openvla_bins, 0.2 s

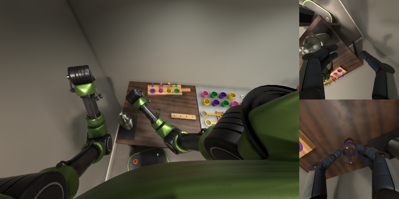R -65 37 890, 0 50 87, -42 79 -45, 33, tips 0 -27 146, 12 24 147, -12 24 147. L -326 -35 669, 0 49 87, -66 -66 37, 56, tips 0 37 146, 12 -35 146, -12 -35 146. Base. Head -15 60. Camera 885, 0 -50 -87

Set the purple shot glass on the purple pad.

128 128 128 128 128 128 36 128 130 128 128 125 128 128 125 127 128 128 128 128 128 128 113 128 128 128 128 128 128 128 128 128 128 128 128 128 128
